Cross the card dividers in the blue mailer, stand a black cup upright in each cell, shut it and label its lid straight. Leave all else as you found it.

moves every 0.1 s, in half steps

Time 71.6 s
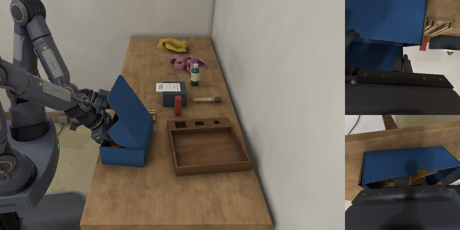C536 R456682456548585523492478597000e393577398 L463663483594534502497501600004e376576508

R498498512
hold
R498500502
hold
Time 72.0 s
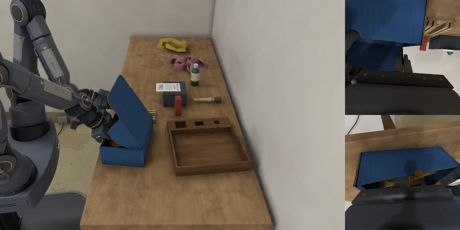C536 R456682457548585523492478597000e393577399 L463663483594534502497501600004e376576508

hold
hold
R499498492500500500512
R500498484500500500518
R500500484
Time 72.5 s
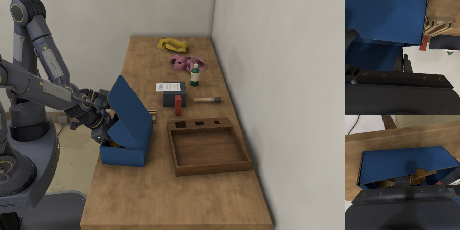C536 R456682455548585523492478597000e393577398 L463663483594534502497501600004e376576508

R500498488500500500511
R498488498
R493478505
R491472507
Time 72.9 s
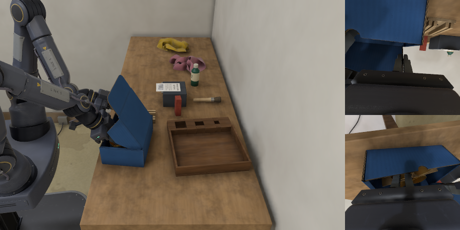C536 R455680454547585524492478597011e391577396 L463663483594534502497501600004e376576508

R490474503500500500497
R490480501 L498500502502504500500
R494488501500500500503 L499500504506508499500
R496494501 L499500508508512499500
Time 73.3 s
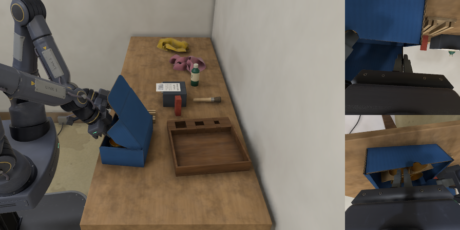C536 R454675455547585524492478597006e388577393 L463663483594534500500499600005e376576509

L499500508508512499500
L499500506506510499500
L498500502504506499500e503502520
L498500502504504499500
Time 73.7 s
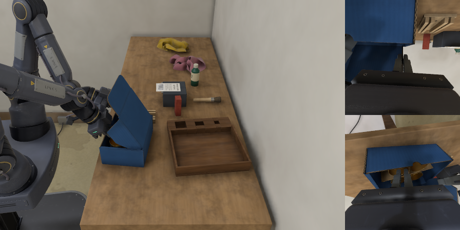C536 R454675455547585524492478597008e388577393 L463663485594534494508495600004e376577513

hold
hold
hold
L498500500500502500500
hold
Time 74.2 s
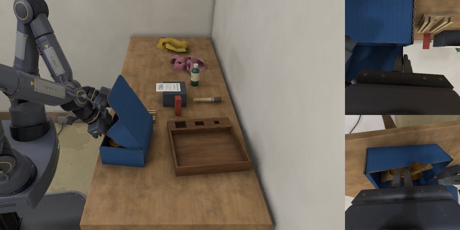C536 R454675455547585524492478597008e388577393 L463663485594533493509494599004e376577515

hold
hold
R499502496496504499500
R501506494492510497500
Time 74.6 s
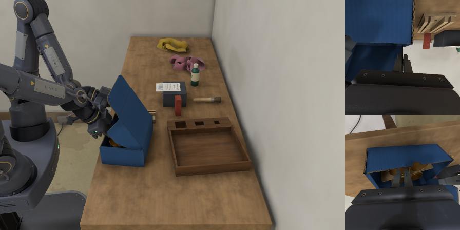C536 R454675455548585523492478597008e388577394 L463663485594533493510494599004e376577515

R503510493489516496500
R507514491489518496500
R511522494492512497500
R516528498
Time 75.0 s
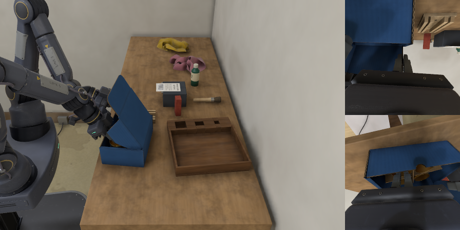C536 R455679453552585510503486599008e391577400 L463663485594533493510494599004e376577515

R514520496
R506510487
R502502486
R500496488500502498500
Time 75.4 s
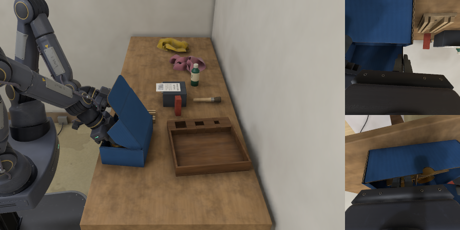C536 R457682452552585510503487599008e393577402 L463663485594533493510494599004e376577515

R494488503499506496500
R488476518499512496500
R485464520499516494500
R484460516499516492500
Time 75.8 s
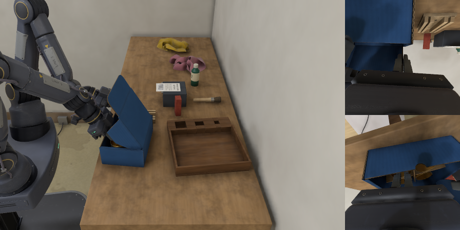C536 R456679453554584506509487599008e391576402 L463664485594533493510494599004e376577515

R496472515499496494500
R510490515500476498500
R516500516500466498500
R517500518498464500500
